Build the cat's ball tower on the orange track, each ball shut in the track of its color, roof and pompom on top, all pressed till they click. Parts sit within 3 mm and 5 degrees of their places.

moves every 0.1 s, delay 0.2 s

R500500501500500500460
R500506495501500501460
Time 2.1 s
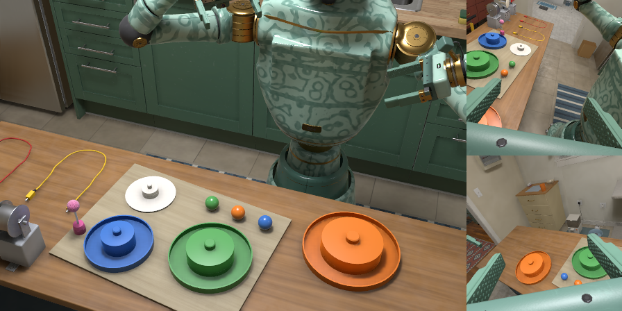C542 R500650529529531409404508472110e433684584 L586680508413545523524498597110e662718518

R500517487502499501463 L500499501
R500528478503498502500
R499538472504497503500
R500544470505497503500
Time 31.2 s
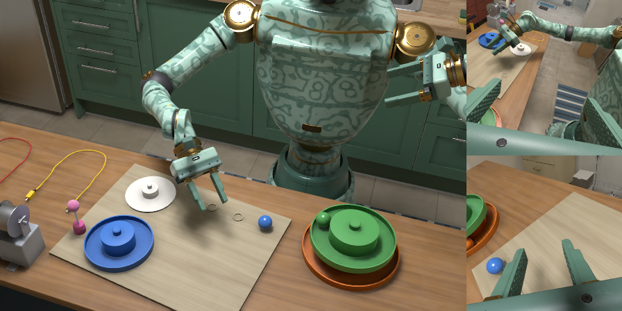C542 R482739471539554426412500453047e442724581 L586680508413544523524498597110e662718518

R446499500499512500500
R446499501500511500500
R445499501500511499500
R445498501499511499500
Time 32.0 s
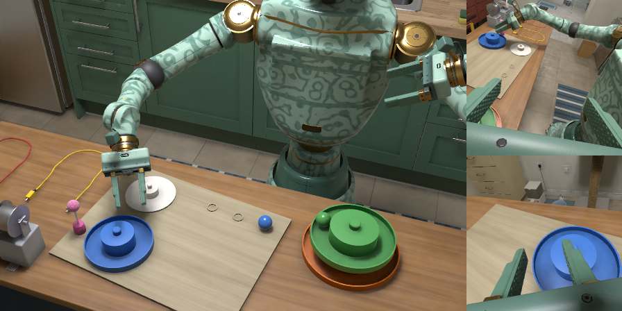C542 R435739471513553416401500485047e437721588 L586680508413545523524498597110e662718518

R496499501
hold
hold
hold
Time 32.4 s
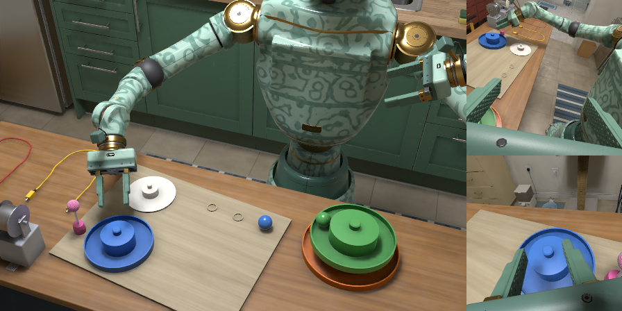C542 R430738471510552415401500488047e437721588 L586680508413544523524498597110e662718518

hold
R501508494
R502516487
R503518485
R502517487
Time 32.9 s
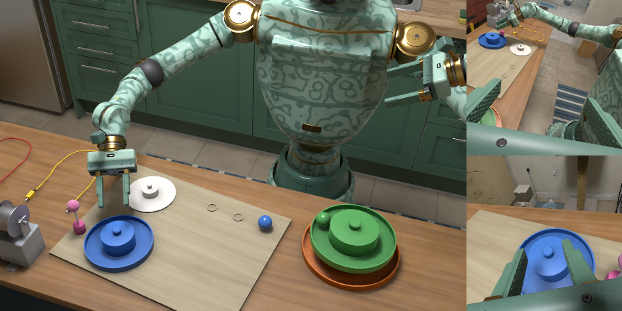C542 R430741469510552415401500488047e439722585 L586680508413545523524498597110e662718518

R501514491
R501511493
R501510495
R501510496
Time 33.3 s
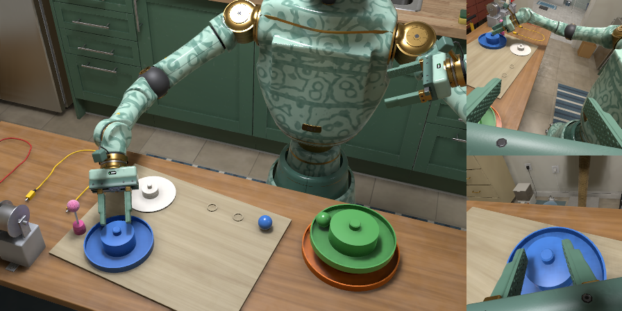C542 R431748464510552415401500488047e442724580 L586680508413545523524498597110e662718518

hold
R500501500
hold
R500500501500500500460
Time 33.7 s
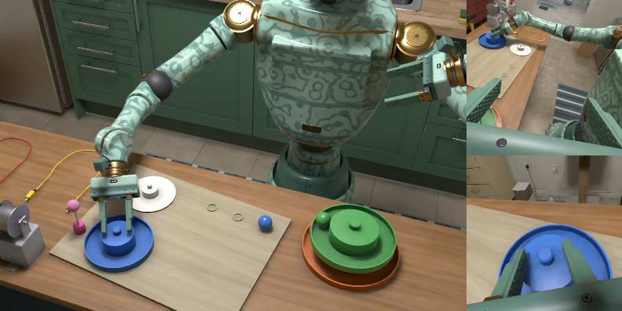C542 R431751462510552415401500488047e443725579 L586680508413545523524498597110e662718518

R500500501500500500460
R500499500500500500470
hold
hold
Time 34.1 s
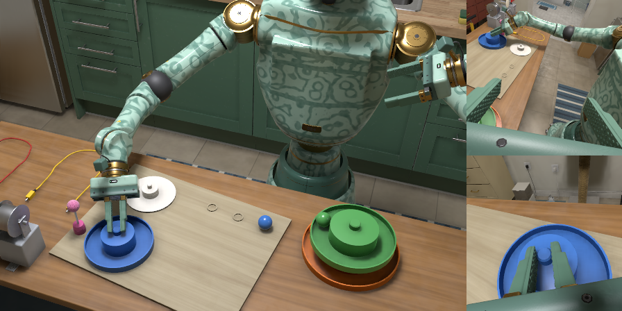C542 R431752462510552415401500488018e443725579 L586680508413544523524498597110e662718518

R500499501
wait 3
R506487500
R515476499
R529471499
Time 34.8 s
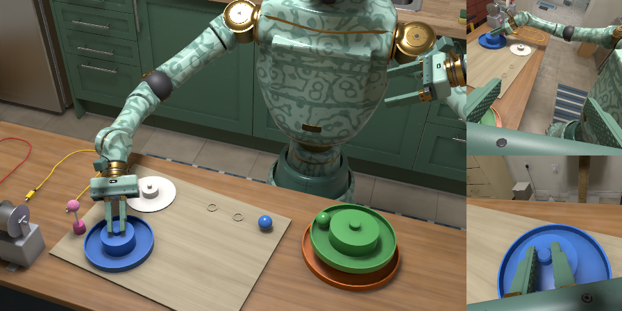C542 R432750462510552415401500488018e443725579 L586680508413545523524498597110e662718518

R542474498500499500500
R546478498500494500500
R547483498500488500500
R550486498500484499500
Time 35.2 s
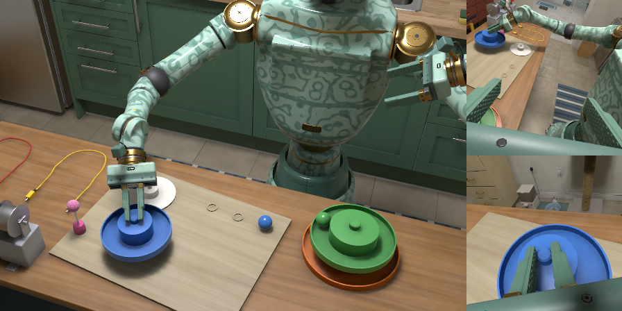C542 R448739461512553416401500485018e442722579 L586680508413544523525498597110e662718518

R553487498500483499500
R556487498500485500500
R556489498500487500500
R556490498500488500500
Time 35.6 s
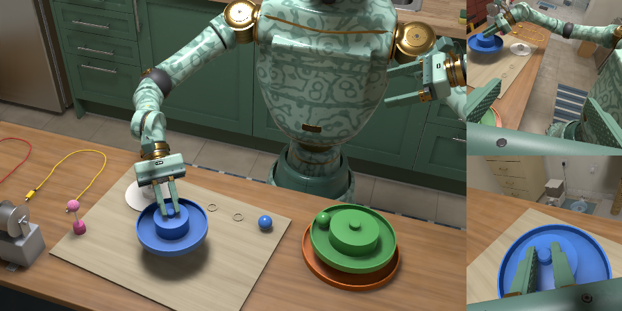C542 R471733460532553421407500463018e444721573 L586680508413545523525498597110e662718518

R556489498499488500500
R556489498500488500500e517501480
R556489499500488499500
R556489499500489499500
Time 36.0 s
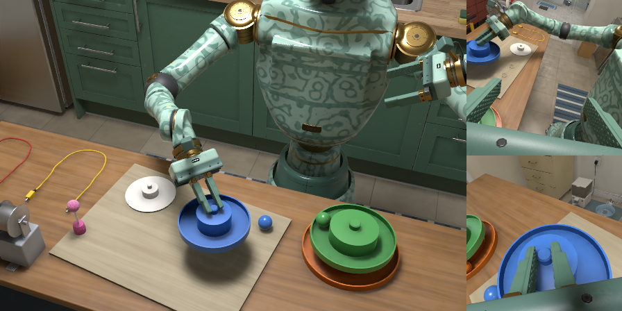C542 R493730459544553427414500448018e449720567 L586680508413545523524498597110e662718518

R556489499500489500500
R556489499500487500500
R555490499500486500500
R551492500500484500500
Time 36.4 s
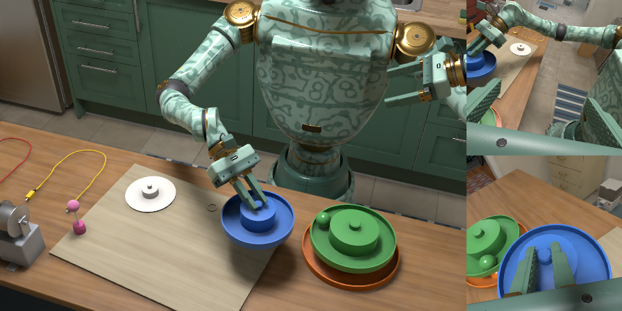C542 R521725458558553438427501432018e460718555 L586680508413545523524498597110e662718518

R546493501499484499500
R546494500499489499500
R546497499500495500500
R538501499
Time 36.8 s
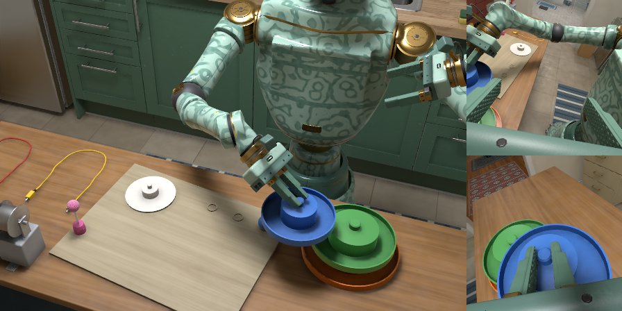C542 R542722458570552452443501418018e472715546 L586680508413545523524498597110e662718518

R526506499
R512505500
R503501501
hold
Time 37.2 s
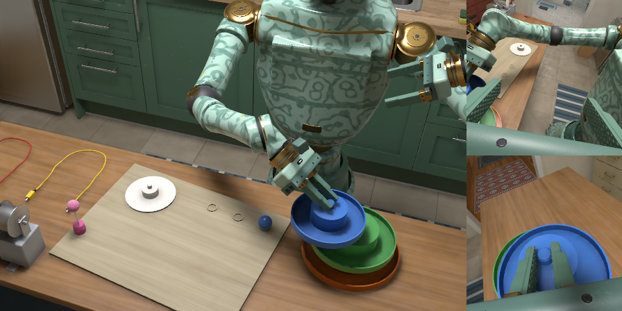C542 R555724458571552453444501417018e480715543 L586680508413545523524498597110e662718518

hold
R509500501
R519501503
R527502505
R529502506
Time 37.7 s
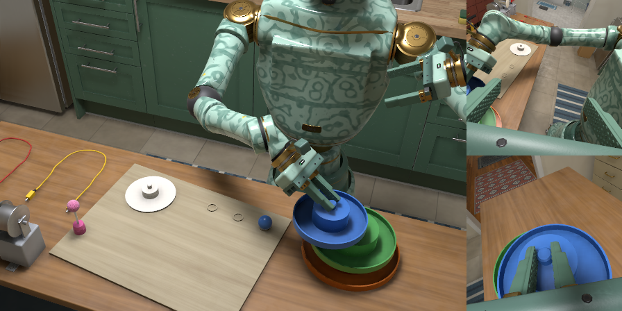C542 R557724458571552453444501417018e482715542 L586680508413545523524498597110e662718518

R524502504
R517502503e512504499
R510503503
R505505502
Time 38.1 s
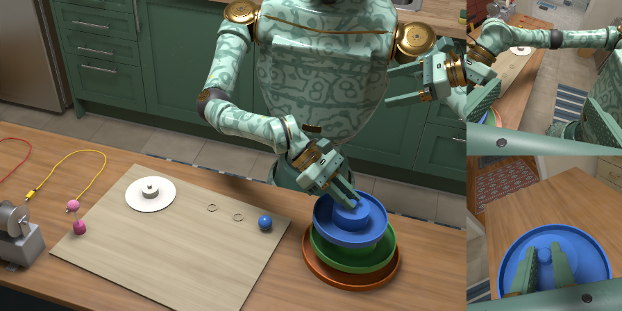C542 R568725459571552453444501417018e488716541 L586680508413544523524498597110e662718518

R501507501
R500507500
R500507500
R500508501
